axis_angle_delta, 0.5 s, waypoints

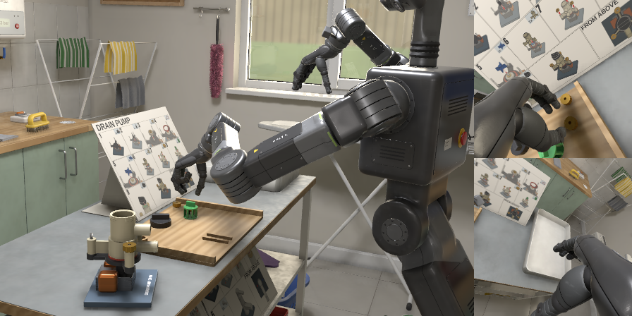R 393 -192 369, 0 0 -100, 100 0 0, 96, tips 15 -12 123, 21 106 124, 4 106 125, -13 107 122, -28 104 102. L 581 144 73, -1 0 -100, -95 -31 1, 30, tips 15 -24 124, 24 -69 126, 6 -69 125, -10 -40 66, -22 -39 60. Base. Camera -451 1282 539, 59 -77 -23, -79 -61 4

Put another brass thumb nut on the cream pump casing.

right position: 0.0 0.0 0.0; rotation: -0.92 -0.37 0.07 0.1
left position: 0.0 -0.3 -4.9; rotation: -0.41 -0.91 0.08 0.2; gripper: 3.0; thumb: 0.0 0.0 0.0; index: 0.0 0.0 0.0; middle: -0.1 -0.1 0.0; little: 0.0 0.0 0.0
base: 0.0 0.0 0.0
